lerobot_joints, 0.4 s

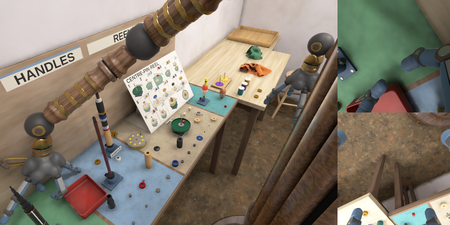R joints 37 27 -88 104 28 -104 -32, 505 7 185, 0 0 -100, 0 100 0, 195, tips 0 -110 179, 109 0 179, 0 109 179, -109 0 179. L joints 65 52 104 62 -72 -49 131, -138 849 47, -30 4 -95, 13 99 0, 39, tips 0 29 163, 146 0 157, 0 -29 163, -143 0 160. Torso joints 566. Base. Camera -392 301 764, 74 24 -63, 31 -95 0
{"right_j1.pos": 37.0, "right_j2.pos": 27.1, "right_j3.pos": -87.9, "right_j4.pos": 104.4, "right_j5.pos": 28.0, "right_j6.pos": -103.7, "right_j7.pos": -32.1, "right_grip.pos": 100, "right_thumb_x.pos": 0.0, "right_thumb_y.pos": -109.6, "right_thumb_z.pos": 178.9, "right_index_x.pos": 109.4, "right_index_y.pos": 0.0, "right_index_z.pos": 179.0, "right_middle_x.pos": 0.0, "right_middle_y.pos": 109.4, "right_middle_z.pos": 179.0, "right_ring_x.pos": -109.4, "right_ring_y.pos": 0.0, "right_ring_z.pos": 179.0, "left_j1.pos": 64.8, "left_j2.pos": 52.4, "left_j3.pos": 103.7, "left_j4.pos": 62.2, "left_j5.pos": -72.0, "left_j6.pos": -49.0, "left_j7.pos": 130.7, "left_grip.pos": 20, "left_thumb_x.pos": 0.0, "left_thumb_y.pos": 29.4, "left_thumb_z.pos": 163.2, "left_index_x.pos": 145.7, "left_index_y.pos": 0.1, "left_index_z.pos": 157.4, "left_middle_x.pos": -0.3, "left_middle_y.pos": -29.2, "left_middle_z.pos": 162.9, "left_ring_x.pos": -142.9, "left_ring_y.pos": 0.1, "left_ring_z.pos": 160.2, "t1.pos": 565.6, "forward.pos": 0.0, "left.pos": 0.0, "turn_left.pos": 0.0}

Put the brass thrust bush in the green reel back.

{"right_j1.pos": 36.9, "right_j2.pos": 27.2, "right_j3.pos": -87.8, "right_j4.pos": 104.5, "right_j5.pos": 28.0, "right_j6.pos": -103.8, "right_j7.pos": -32.1, "right_grip.pos": 100, "right_thumb_x.pos": 0.0, "right_thumb_y.pos": -109.6, "right_thumb_z.pos": 178.9, "right_index_x.pos": 109.4, "right_index_y.pos": 0.0, "right_index_z.pos": 179.0, "right_middle_x.pos": 0.0, "right_middle_y.pos": 109.4, "right_middle_z.pos": 179.0, "right_ring_x.pos": -109.4, "right_ring_y.pos": 0.0, "right_ring_z.pos": 179.0, "left_j1.pos": 69.1, "left_j2.pos": 52.0, "left_j3.pos": 101.9, "left_j4.pos": 59.3, "left_j5.pos": -73.3, "left_j6.pos": -47.6, "left_j7.pos": 130.7, "left_grip.pos": 20, "left_thumb_x.pos": 0.0, "left_thumb_y.pos": 28.7, "left_thumb_z.pos": 163.1, "left_index_x.pos": 145.8, "left_index_y.pos": 0.1, "left_index_z.pos": 157.4, "left_middle_x.pos": -0.3, "left_middle_y.pos": -28.7, "left_middle_z.pos": 162.9, "left_ring_x.pos": -147.2, "left_ring_y.pos": 0.1, "left_ring_z.pos": 154.9, "t1.pos": 565.0, "forward.pos": 0.0, "left.pos": 0.1, "turn_left.pos": 0.0}
